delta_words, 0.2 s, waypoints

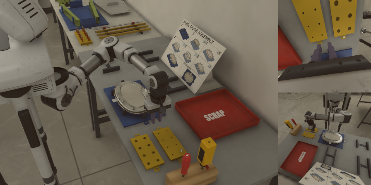R 86 850 878, 0 100 1, -92 0 -40, 22. Base. Camera 1788, 1 62 79, 100 -1 0

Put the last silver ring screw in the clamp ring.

R right 36 near 40 tipaway 0 B500500500
